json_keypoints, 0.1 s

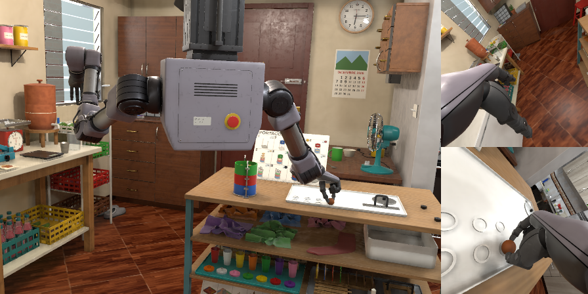R 432 -679 814, -26 -16 -95, 33 -94 7, 14, tips 15 25 124, 22 66 125, 5 44 73, -11 40 65, -27 38 59. L 592 425 1214, 0 0 -100, -100 0 0, 96, tips 15 12 123, 26 -105 124, 5 -106 125, -16 -106 122, -40 -102 103. Base. Camera -1181 236 1357, 96 -22 -18, -22 -97 4
{"right": {"points": [463.3, -659.4, 928.1, 426.0, -662.7, 812.8, 437.2, -695.0, 815.2], "thumb": [15.0, 25.5, 123.8], "index": [22.1, 65.8, 125.3], "middle": [5.0, 43.5, 73.0], "ring": [-11.3, 40.1, 64.6], "little": [-27.1, 37.9, 58.5]}, "left": {"points": [592.3, 424.6, 1334.0, 534.4, 424.6, 1214.0, 650.4, 424.6, 1214.0], "thumb": [15.0, 12.0, 123.1], "index": [25.9, -105.4, 124.4], "middle": [5.0, -106.2, 125.3], "ring": [-16.1, -106.3, 121.7], "little": [-39.7, -102.0, 103.2]}, "base": [0.0, 0.0, 0.000]}

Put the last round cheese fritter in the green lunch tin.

{"right": {"points": [463.9, -658.1, 935.1, 428.9, -668.1, 820.3, 435.5, -687.0, 821.7], "thumb": [15.0, 30.5, 123.8], "index": [22.2, 61.0, 124.4], "middle": [5.0, 43.5, 70.0], "ring": [-11.3, 40.1, 61.6], "little": [-27.1, 37.8, 56.3]}, "base": [0.0, -0.2, 0.000]}
